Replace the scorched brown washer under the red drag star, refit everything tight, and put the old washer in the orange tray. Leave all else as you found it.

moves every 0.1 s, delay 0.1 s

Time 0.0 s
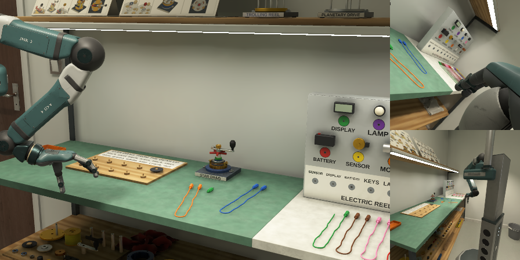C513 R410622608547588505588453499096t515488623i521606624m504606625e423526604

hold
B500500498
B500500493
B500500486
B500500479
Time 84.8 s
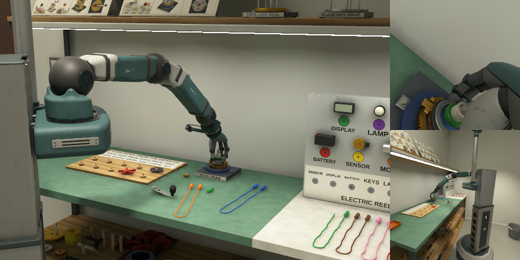C513 R522642728501600502557498582047t515514624i524576626m507577625e467540641

R500495500
R500496500
hold
hold
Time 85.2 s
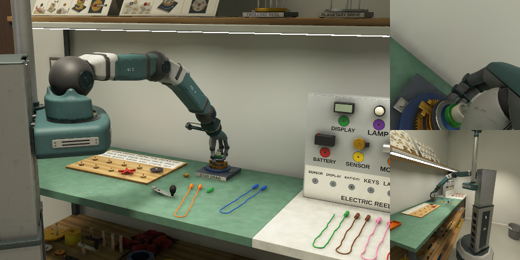C513 R522640728501600502557498582047t515514624i524576625m507576625e467538641

R500495499
R500490499
R500487499
R500487499
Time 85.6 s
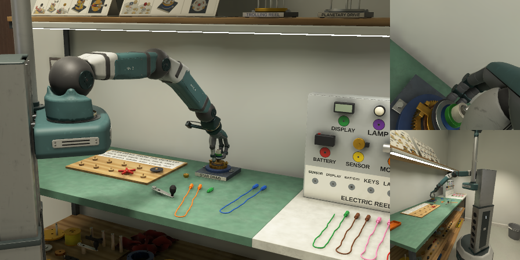C513 R522638728501600502557498582047t515514624i524576625m507576625e467536641

R500487500
R500487499
R500487500
R500487500
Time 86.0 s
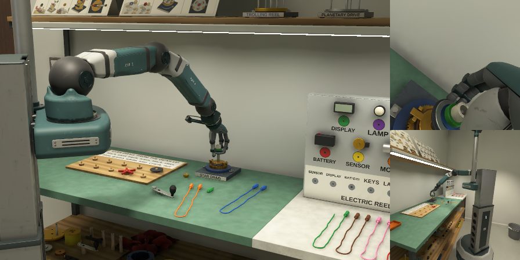C513 R522632728501600502557498582047t515514624i524576625m507576625e467531640

R500488499
R500487500
R498486500
R494486498
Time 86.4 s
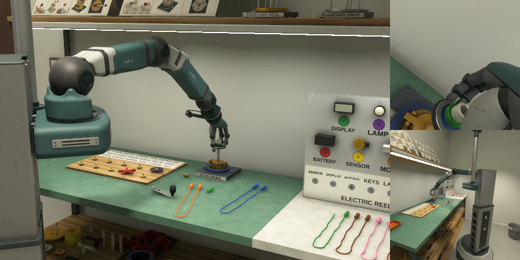C513 R522627728501600502557498582046t515514624i524575625m507576625e467526640

R481489495500498500500
R466493492500496500500
R453500489499494500500
R443508487499493500500
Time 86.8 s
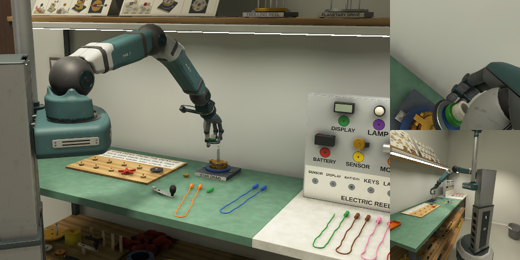C513 R514623726501600502554498584046t515514624i524575625m507576625e463516640

R440514486500493501500
R440517486500493501500t501506500i499497500
R440518486500492500500
R440518487499491500500
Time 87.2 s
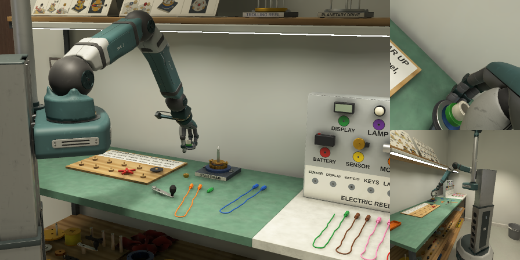C513 R489628719501600502545498589046t515514624i524575625m507576625e454507641

R440518487499491500500
R441518487500491501500
R445520488500491501500
R452521490500492500500
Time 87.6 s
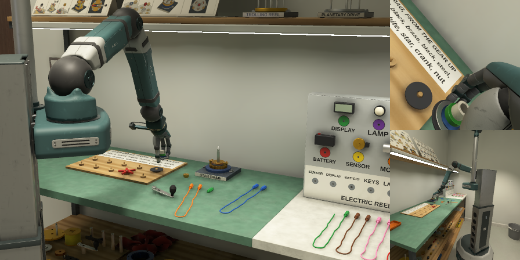C513 R463636713501600502532498595046t516514625i524575625m507576625e444506645

R467520493500494500500
R481517496
R491510499500499501500
R497503500
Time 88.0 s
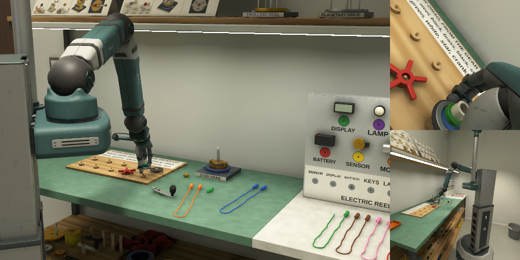C513 R449644710501600502523498597046t516514625i524575625m507575625e438510649

hold
hold
R500505500
R499510499
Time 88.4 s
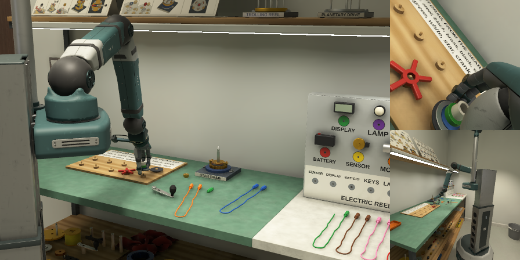C513 R448646710500600502523498597046t516514625i524575625m507575625e437511649

R499512499
R500512499t500505500i500498500m500497500
R500507500t500502500i500499500m500499500
Rt500499500i500501500m500501500
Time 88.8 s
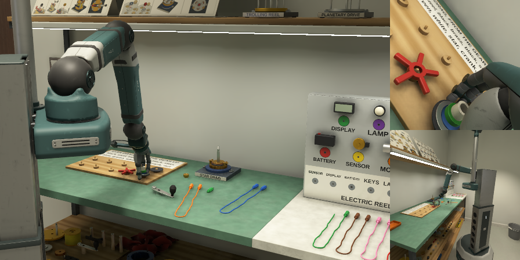C513 R448651710500600502523498597047t516514625i524575626m507576626e438515650

Rt500497500i500503500m500503500
Rt500495500i500505500m500505500
Rt500491500i500511500m500511500
Rt499491500i500509500m500508500
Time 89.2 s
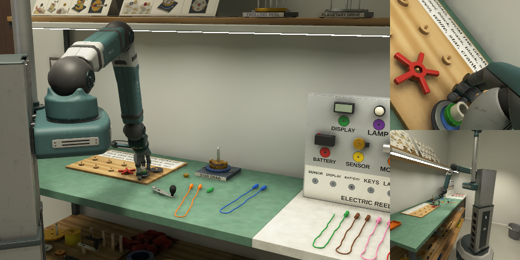C513 R448651710500600502523498597054t516511625i524579626m507580626e438516650

Rt499492500i500505500
R500499500t499495499
R500492500t500502500
R501483500t500505500
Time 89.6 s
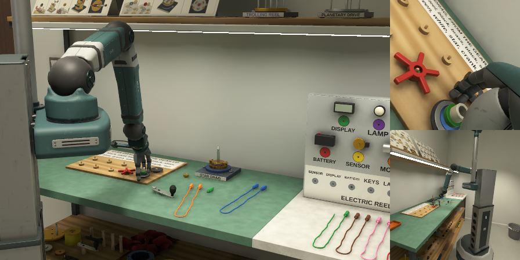C513 R448650710500600502523498597069t515502624i524586626m507587626e438516650

R502475500
R505470501500501500500m500499500
R520471504500504501500t500503500i500498500m500497500
R537474508500508501500t500499500i500501500m500499500
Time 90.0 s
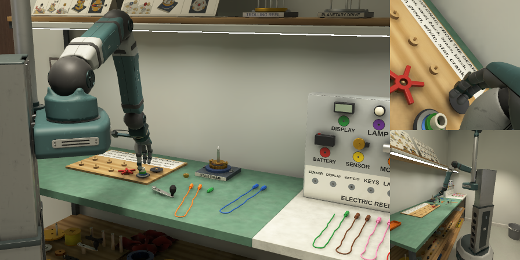C513 R450639710500600502525498597064t515507625i524586626m507586626e437507647

R549479511500510501500t500504500i500498500m500498500
R555485512500511502500t500500499i500501500m500501500
R558487512501511502500t500500499
R558487512501511501500t500499500i500501500
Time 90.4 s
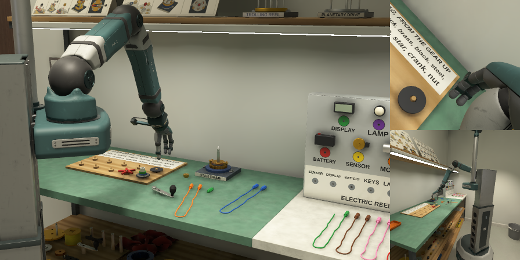C513 R471631715498600503540498592061t515509624i524586626m507585626e446503643

R558486512501510501500
R558487511501510501500
R558488511501510501500
R557490512501509501500
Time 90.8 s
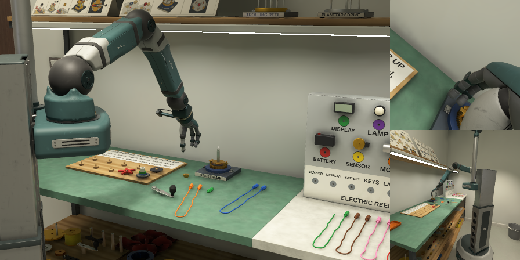C513 R496625721497600504554498584063t515508624i524586626m507586626e456507641

R553494511501507500500
R547498509501506500500
R535501506501504500500
R523502504501502499500
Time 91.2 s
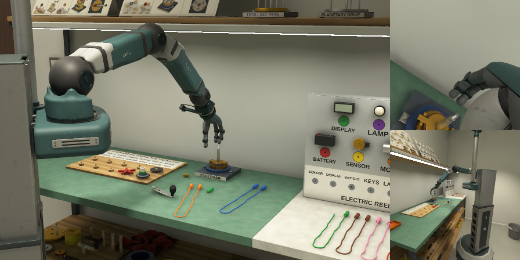C513 R517623726496600505562499578063t515508624i524586626m507586626e464517639

R512501501
R504500500500500500500
hold
hold
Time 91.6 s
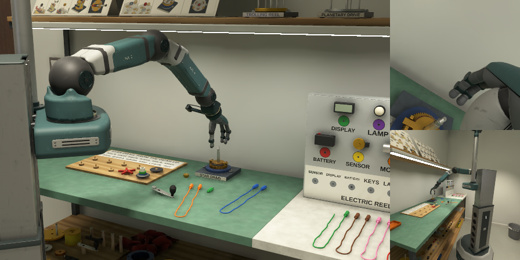C513 R522623727496600505563498577063t515508624i524586626m507586626e467522639

R501508501
R502515503
R502521502
R501525501
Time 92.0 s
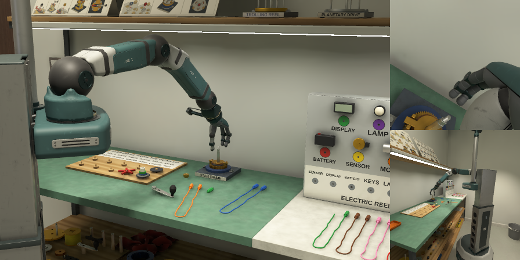C513 R522628728496600505563498577063t515508624i524586626m507586626e467526640

R500526500
R500525500
R500523500
R500518500
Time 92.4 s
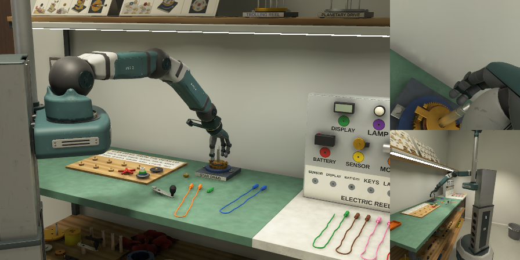C513 R522639728496600505563499577063t515508624i524586626m507586626e467536640

R500510499
hold
hold
R500500500t500505500i500496500m500495500
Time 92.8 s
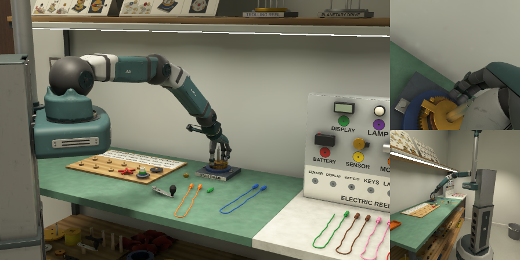C513 R522643727496600505563498577063t515508624i524586626m507586626e467541640

hold
Rt500505500i500496500m500495500
Rt500504500i500495500m500494500
Rt500504500i500495500m500494500
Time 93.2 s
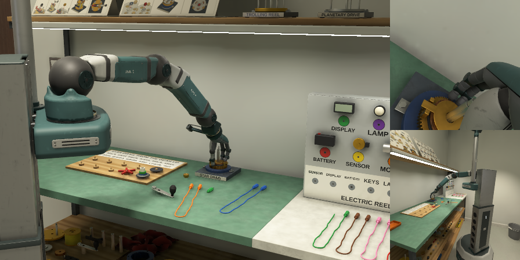C513 R522643728496600505563498577054t515513624i524582626m507581626e467541640

Rt500499500i500495500m500499500
Ri500495500
Ri500498500
Rt500505500m500496499
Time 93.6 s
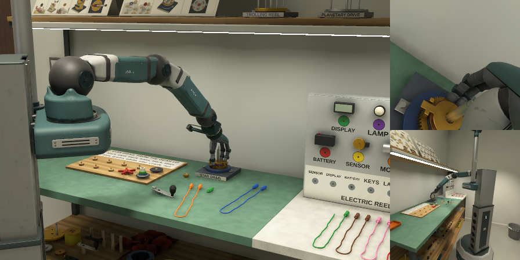C513 R522643728496600505563498577051t515512624i524577626m507580626e467541640

Rt500509499i499498499m500494498
hold
R500499500
R500498500i500497500
R500496500
R500495500
